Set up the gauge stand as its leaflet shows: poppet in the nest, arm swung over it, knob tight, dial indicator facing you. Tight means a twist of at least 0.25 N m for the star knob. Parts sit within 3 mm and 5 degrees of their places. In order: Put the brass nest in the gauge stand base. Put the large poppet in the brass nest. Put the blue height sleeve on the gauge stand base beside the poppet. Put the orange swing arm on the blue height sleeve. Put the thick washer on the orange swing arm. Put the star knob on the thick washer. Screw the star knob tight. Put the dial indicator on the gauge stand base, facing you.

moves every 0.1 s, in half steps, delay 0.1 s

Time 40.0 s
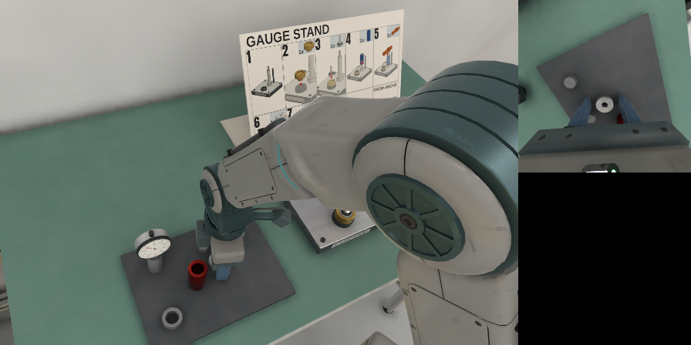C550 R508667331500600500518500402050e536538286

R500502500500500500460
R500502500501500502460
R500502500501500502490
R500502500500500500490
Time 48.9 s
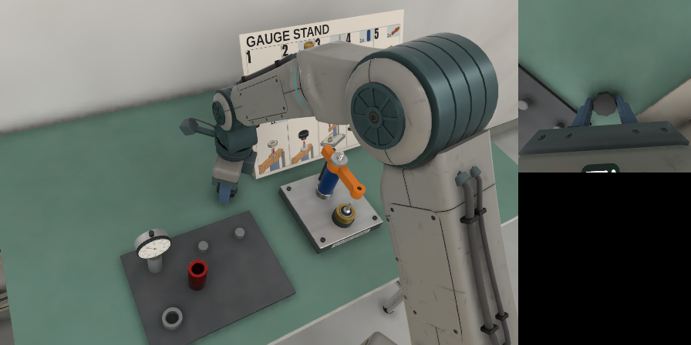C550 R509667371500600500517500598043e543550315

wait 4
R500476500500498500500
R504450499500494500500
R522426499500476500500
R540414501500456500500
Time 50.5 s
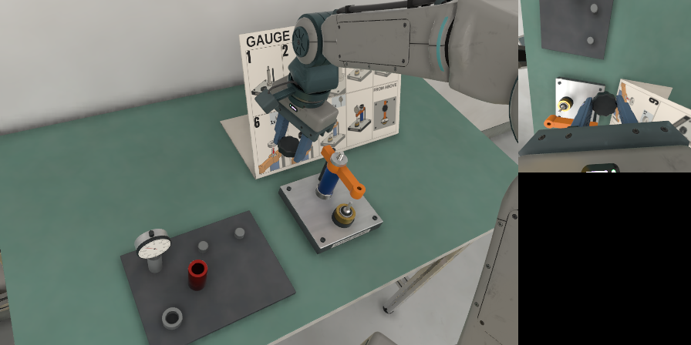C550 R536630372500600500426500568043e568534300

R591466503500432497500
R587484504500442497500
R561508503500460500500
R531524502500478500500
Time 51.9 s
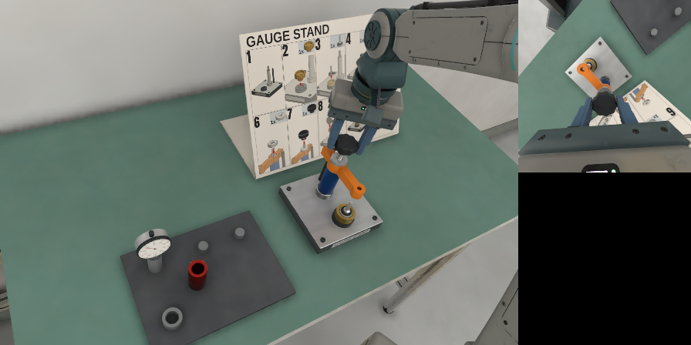C550 R559628373500600499401500514043e577531296

R499510498501500502500
R499510498
R500510500
R500510500
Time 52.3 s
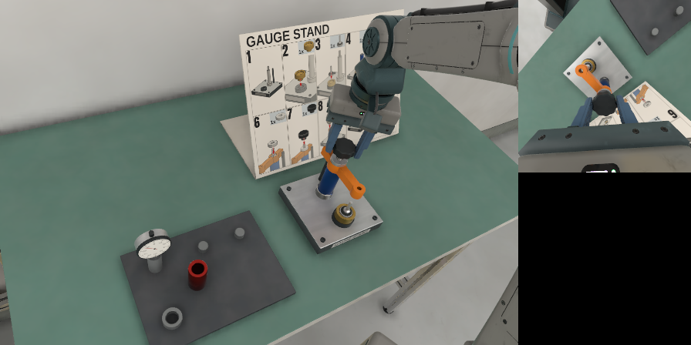C550 R559630372500600500401500514043e577532296

R500508500
hold
hold
R500504500500546500500
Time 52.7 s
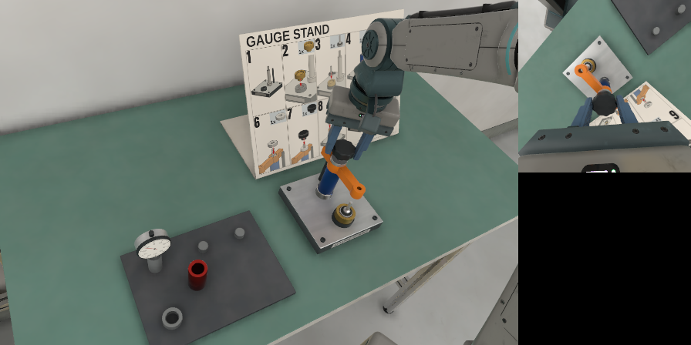C550 R559631373500600500401500514043e577532297

R500504500500592500500
R500504500500610500500
R500504500500612500500
R500504500500614500500
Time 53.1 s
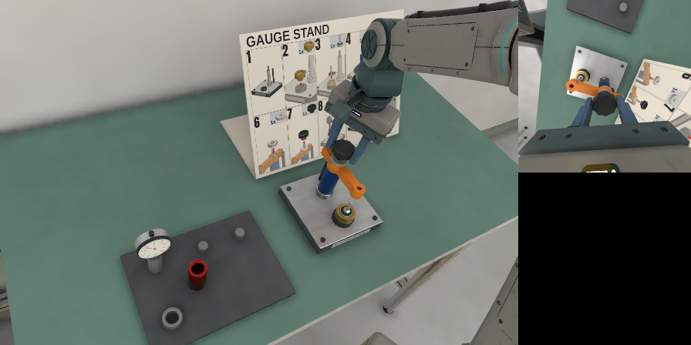C550 R559631373500600500437500577043e574532296

R500504500498614501500
R500504500498612501500
R500504500500612500500
R500504500500612500500
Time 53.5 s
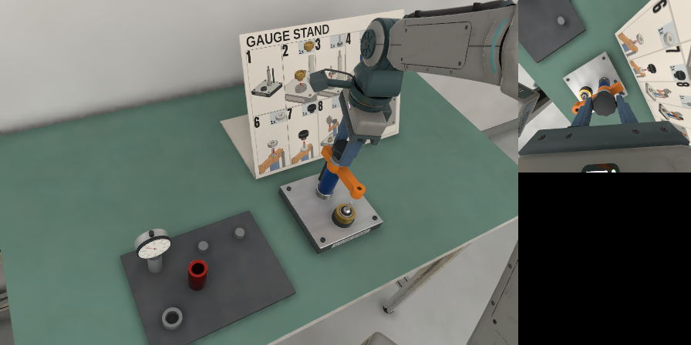C550 R559631373500600500515500599043e571532296

R500504500498612501500
R500504500500614503500
R500504500501614502500
R500504500498612501500
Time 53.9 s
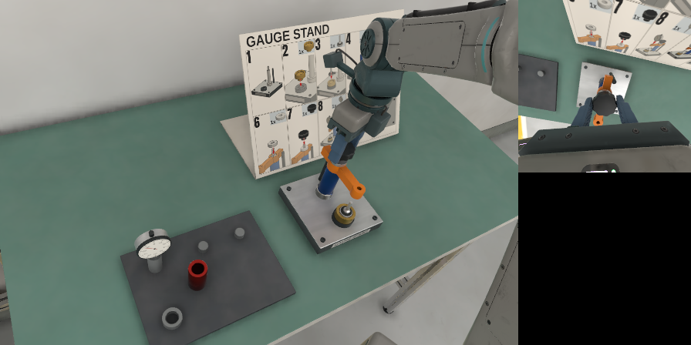C550 R559631373500600500583500555043e569532296

R500504500498612501500
R500504500500614503500
R500502500500614503500
R500502500500612503500
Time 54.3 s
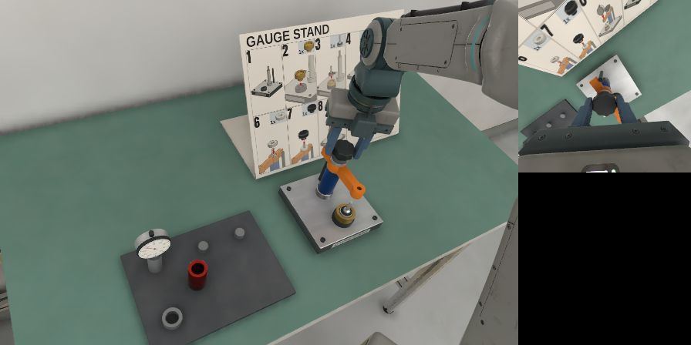C550 R559631373501600500597499475043e566532295

R500502500501612502500
R500502500501612502500
R500502500501612502500
R500502500501612502500
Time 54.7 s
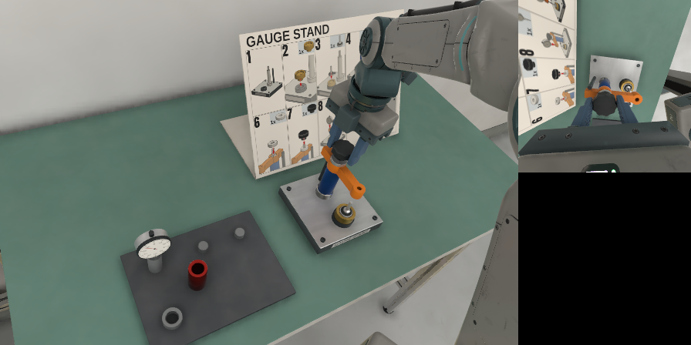C550 R559631373501600499547499412043e562533295

R500502500502614503500
R500502500501612502500
R500502500503612500500
R499502498503612500500
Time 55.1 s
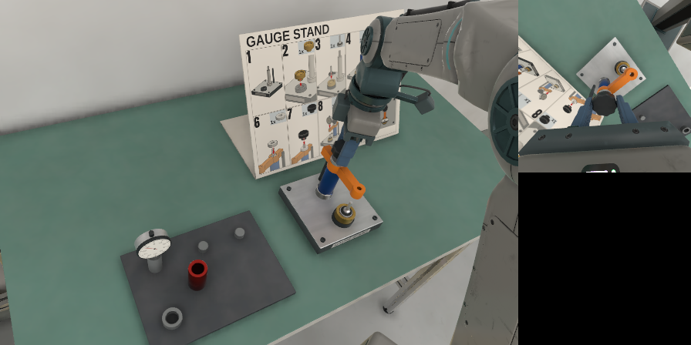C550 R559632373500600499465499406043e558533295

R499502498503610500500
R499502498503594500500
R499502498502570499510
R499502498502540499509
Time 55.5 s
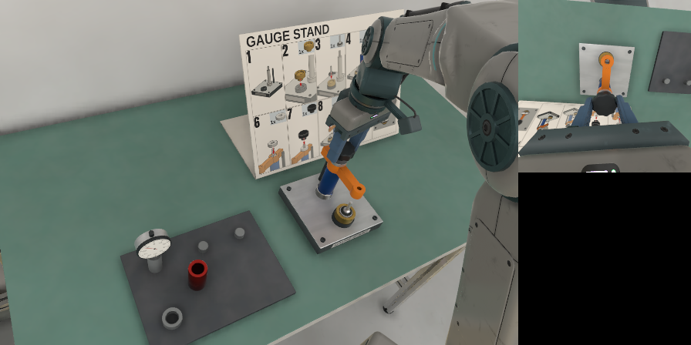C550 R559632372500600500414499449053e554534294

hold
R501500502500502500500
R501500502500492500500
R500500500500454500500
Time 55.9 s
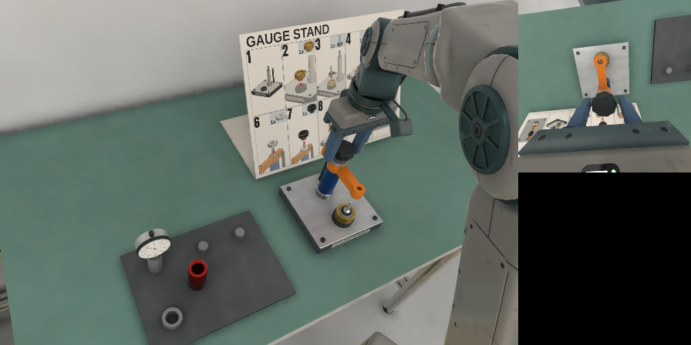C550 R559632373500600500412500453052e554534294

R500500500500412500500
R502500499499392498500
R500500500499388498500
R500498500500388500500
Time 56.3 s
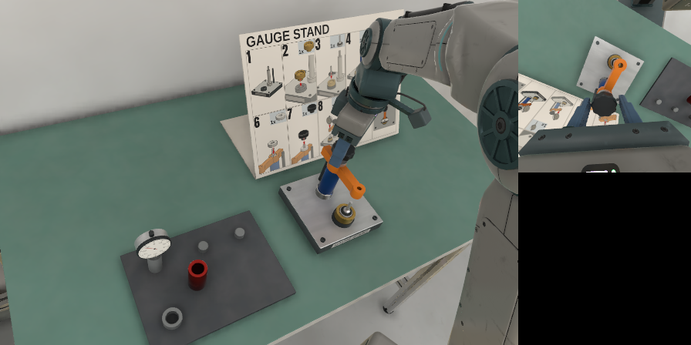C550 R559632372500600500466500406052e558533295

R500500500500390500500
R500500500500390500500
R500500500500388500500
R500500500500388500500
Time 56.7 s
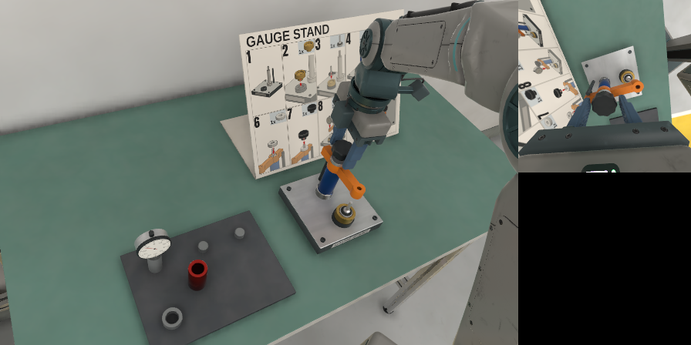C550 R559632372500600500547500412052e562533295

R500500500500390500500
R500500500500390500500
R500500500500388500500
R500500500500388500500
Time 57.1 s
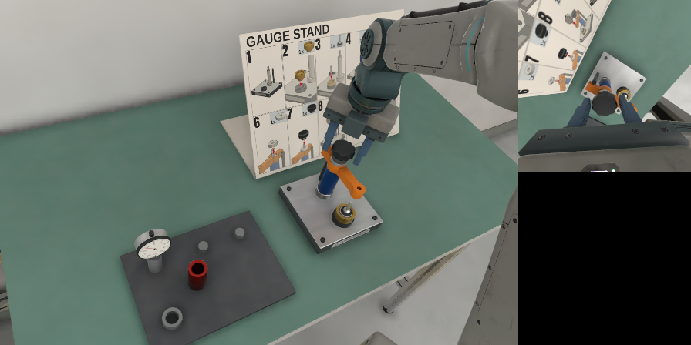C550 R559632372500600500597500476052e566532295

R500500500502390499500
R500500500502390499500
R500500500499388498500
R500500500499388498500
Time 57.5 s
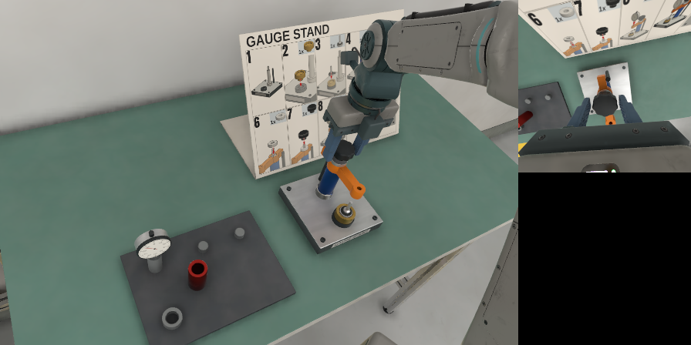C550 R559632372500600500583500556052e568532296

R500500500500388500500
R502500499500390500500
R502500499500390500500
R500500500500388500500
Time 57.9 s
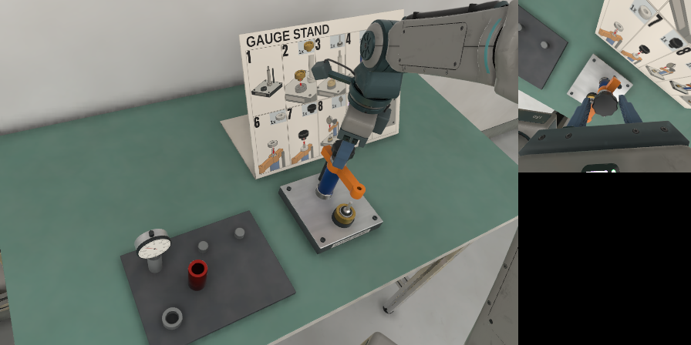C550 R559632372500600500514500599052e571532296

R500500500502388499500
R500500500502388499500
R500500500500390500500
R500500500500390500500
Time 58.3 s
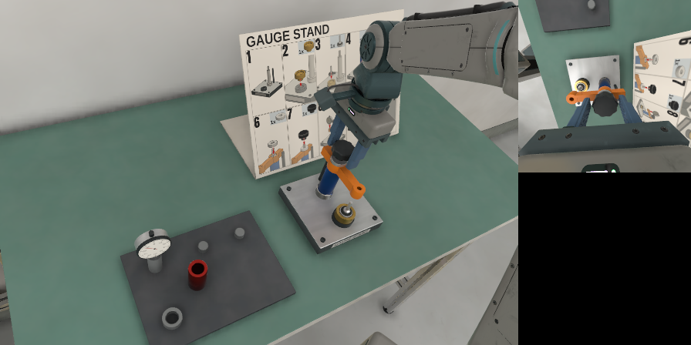C550 R559632372500600500436500577052e574532297

R500500500500392500500
R500500500500408500500
R500500500500430500500
R500500500500460500500
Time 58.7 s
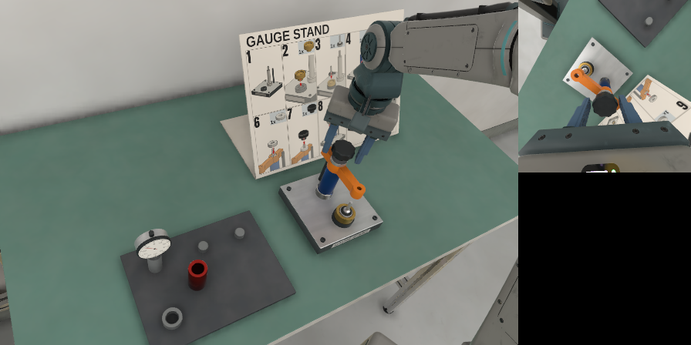C550 R559632373500600500402500519052e576532297

hold
hold
R498500501500500500460
R500500500500500500460
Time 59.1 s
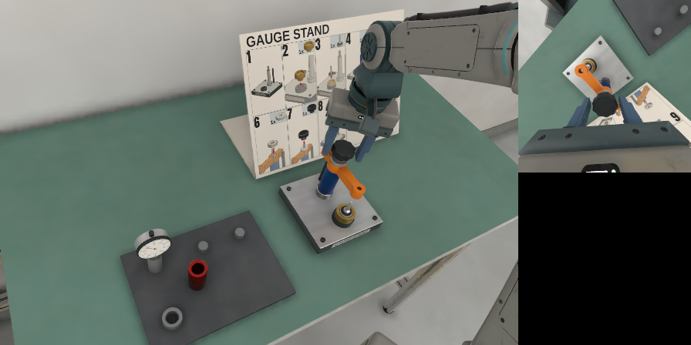C550 R559632372500600500401500513052e576532297

R500500500500500500460
R500500500500500500490
R500500500500500500490
R500500500500502500490
hold
R500500500500500500500
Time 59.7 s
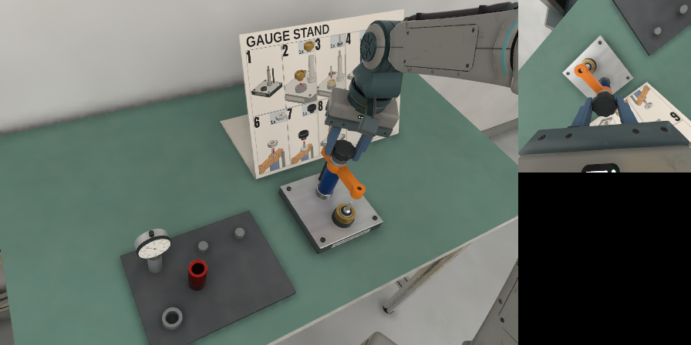C550 R559632373500600500401500513042e576532297

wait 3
R500500500500546500500
R500500500500592500500
R500500500500610500500
R500500500500612500500
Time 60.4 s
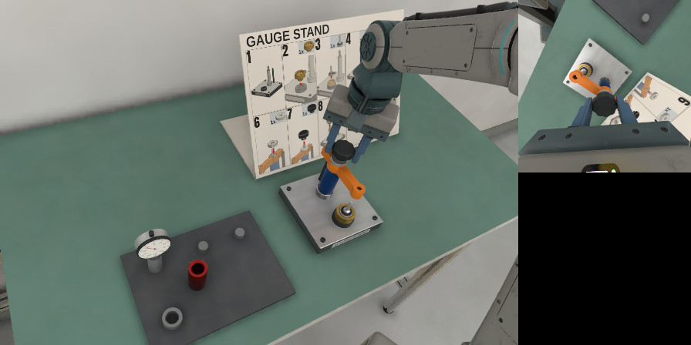C550 R559632373500600500416500554042e574532297

R500500500500612500500
R500500500501612502500
R502500499501612502500
R502500499501610502500
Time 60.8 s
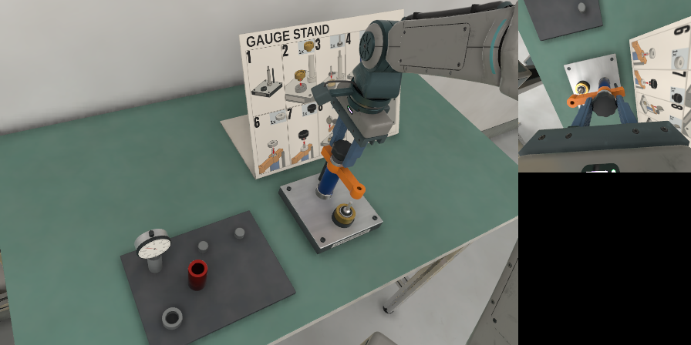C550 R559632373500600500484500599042e571532297

R502500499501610502500
R502500499501612502500
R500500497500612500500
R500500497500612500500
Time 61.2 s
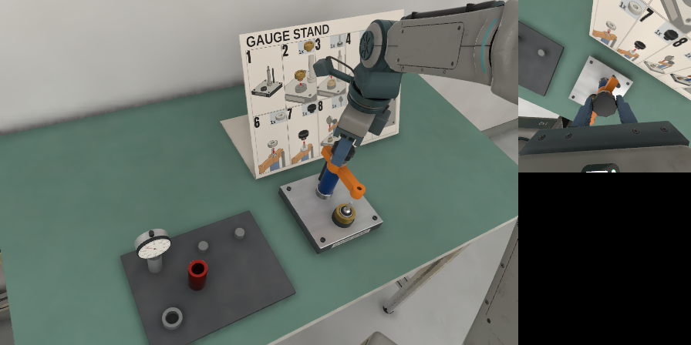C550 R559632373500600500562500578042e569532296

R500500497501612502500
R500500497501612502500
R499500498500612500500
R499500498498610501500
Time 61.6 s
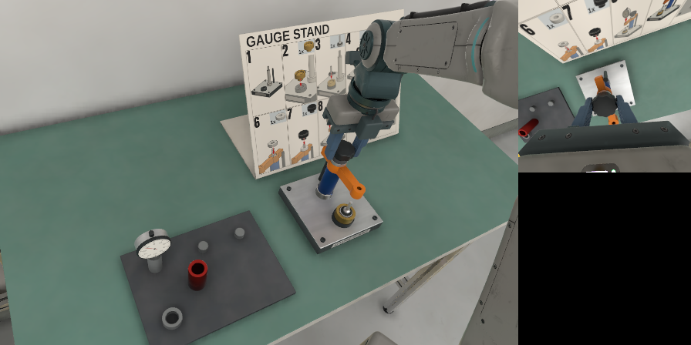C550 R559632373500600500600500506042e566532296

R499498498501610502500
R499498498501612502500
R499498498501612502500
R499498498501612502500
